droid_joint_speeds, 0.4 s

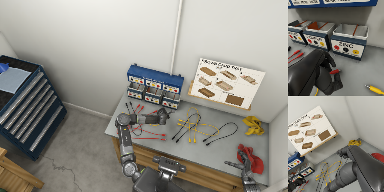R joints 109 89 -58 123 -77 56 -93, 425 -264 374, 31 85 -42, 94 -34 0, 96, tips 15 -12 123, 21 106 124, 4 106 125, -13 107 122, -28 104 102. L joints 115 49 -118 99 -131 64 -47, 638 285 60, 42 -27 -87, -55 -84 -1, 10, tips 17 -29 107, 18 -65 108, 6 -43 74, -10 -40 66, -21 -39 60. Torso joints 195. Base. Camera -238 -90 1602, 48 34 -81, 56 -83 -1

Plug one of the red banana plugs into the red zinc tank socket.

[0.00, 0.00, 0.00, 0.00, 0.00, 0.00, 0.00, 0.00, 0.000, 0.000, 0.000, 0.000, 0.000, 0.000, 0.000, 0.000, 0.000, 0.000, 0.000, 0.000, 0.000, 0.000, 0.000, -0.06, 0.03, -0.01, 0.01, -0.08, -0.05, 0.03, 0.90, 0.000, 0.000, 0.000, 0.000, 0.000, 0.000, 0.000, 0.000, 0.000, 0.000, 0.000, 0.000, 0.000, 0.000, 0.000, 0.000, 0.000, 0.000, 0.000]
